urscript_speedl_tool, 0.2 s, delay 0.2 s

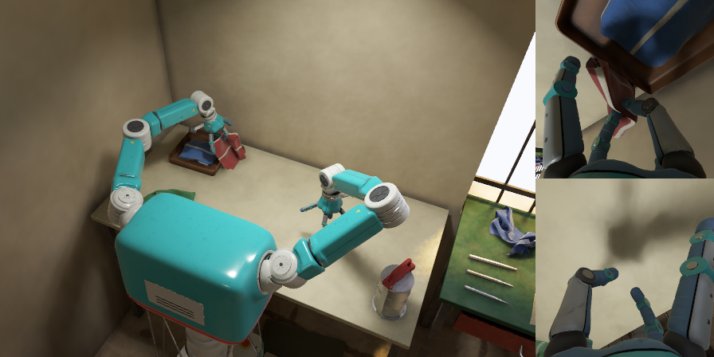R 209 1330 1120, 1 100 -1, -42 0 -91, 27, tips 0 -20 123, 96 0 109, 0 21 123, -96 0 109. L -189 1341 1571, 29 95 13, -87 20 45, 0, tips 0 4 122, 75 0 122, 0 -8 122, -75 0 122. Base. Camera 1460, 0 71 71, 100 0 0

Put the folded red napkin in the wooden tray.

speedl(in_tool([0.000, 0.000, 0.000, 0.00, 0.00, 0.00]), a=5) # right
rq_move(200) # right
set_thumb([0.000, 0.000, 0.000]) # right
set_index([0.000, 0.000, 0.000]) # right
set_middle([0.000, 0.000, 0.000]) # right
set_ring([0.000, 0.000, 0.000]) # right
speedl(in_tool([-0.002, 0.061, -0.014, 0.00, 0.00, 0.00]), a=5) # left
rq_move(255) # left
set_thumb([0.000, 0.000, 0.000]) # left
set_index([0.000, 0.000, 0.000]) # left
set_middle([0.000, 0.000, 0.000]) # left
set_ring([0.000, 0.000, 0.000]) # left
set_base([0.000, 0.000, 0.00])
